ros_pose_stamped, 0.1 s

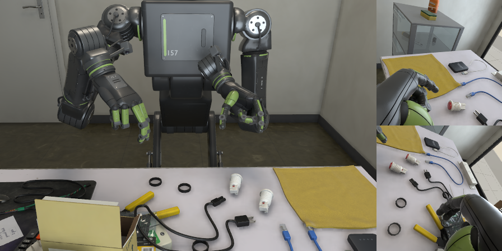R 444 -147 164, -1 0 -100, 65 76 -1, 81, tips 15 -1 125, 24 95 126, 7 95 126, -10 40 66, -21 39 60. L 388 132 148, 77 -18 -62, -23 -97 0, 55, tips 15 1 124, 15 -94 126, 6 -44 74, -10 -40 66, -21 -39 60. Camera 1144 -31 499, -91 3 -42, 3 100 1
right_pose: {position: {x: 0.4436, y: -0.1475, z: 0.1641}, orientation: {x: -0.347, y: -0.938, z: 0.001, w: 0.006}}
right_gripper: {position: 0.0809}
right_thumb: {thumb_x: 0.0146, thumb_y: -0.0013, thumb_z: 0.1246}
right_index: {index_x: 0.0239, index_y: 0.0946, index_z: 0.1257}
right_middle: {middle_x: 0.0066, middle_y: 0.0945, middle_z: 0.1256}
right_ring: {ring_x: -0.0096, ring_y: 0.0403, ring_z: 0.0658}
right_little: {little_x: -0.0211, little_y: 0.0389, little_z: 0.0598}
left_pose: {position: {x: 0.3885, y: 0.1318, z: 0.1482}, orientation: {x: 0.893, y: -0.104, z: 0.434, w: 0.050}}
left_gripper: {position: 0.0548}
left_thumb: {thumb_x: 0.0146, thumb_y: 0.0008, thumb_z: 0.1240}
left_index: {index_x: 0.0148, index_y: -0.0943, index_z: 0.1256}
left_middle: {middle_x: 0.0063, middle_y: -0.0436, middle_z: 0.0740}
left_ring: {ring_x: -0.0098, ring_y: -0.0404, ring_z: 0.0658}
left_little: {little_x: -0.0210, little_y: -0.0387, little_z: 0.0598}

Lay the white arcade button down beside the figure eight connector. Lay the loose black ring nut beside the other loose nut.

finished: true
